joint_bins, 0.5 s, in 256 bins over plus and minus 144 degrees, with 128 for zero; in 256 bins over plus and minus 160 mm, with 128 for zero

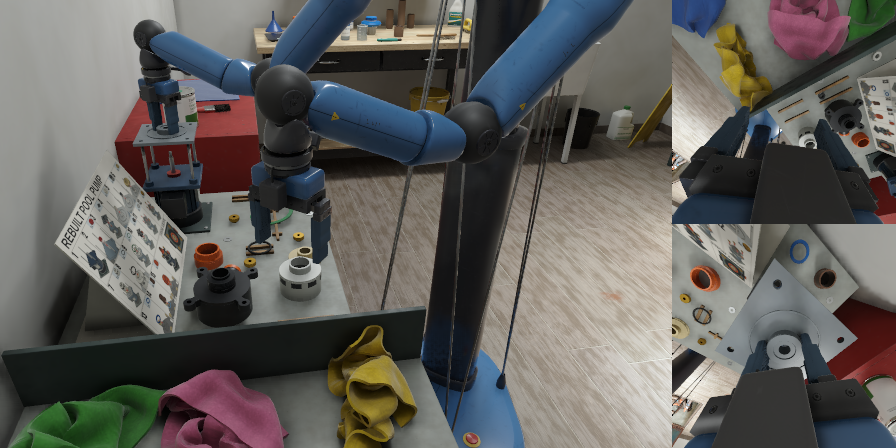R joints 77 34 77 0 -110 -78, 201 -744 277, 0 0 -100, 1 -100 0, 47. L joints -35 39 75 0 -114 35, 538 -109 316, 0 0 -100, 0 -100 0, 94. Torso joints 803. Base. Camera 1057 275 724, -74 -44 -50, -51 86 1

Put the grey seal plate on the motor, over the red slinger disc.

128 128 127 128 129 128 106 128 128 128 128 128 128 255 128 128 128 128
